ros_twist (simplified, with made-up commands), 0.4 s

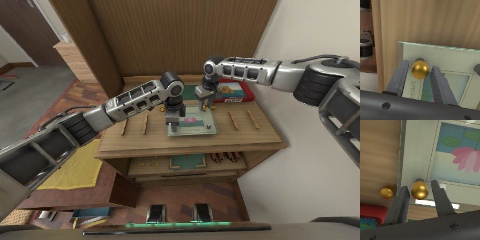R 545 -135 849, 0 0 -100, -41 91 0, 36. L 431 16 849, 0 0 -100, 100 -8 0, 36. Base. Camera 116 -1 1273, 63 -1 -78, -2 -100 0

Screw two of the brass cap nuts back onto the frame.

right_twist: {linear: {x: 0.000, y: -0.001, z: 0.000}, angular: {x: 0.00, y: 0.00, z: -1.49}}
right_gripper: {position: 0.018}
left_twist: {linear: {x: 0.000, y: -0.002, z: 0.000}, angular: {x: 0.00, y: 0.00, z: -1.52}}
left_gripper: {position: 0.018}
cmd_vel: {linear: {x: 0.000, y: 0.000}, angular: {z: 0.000}}
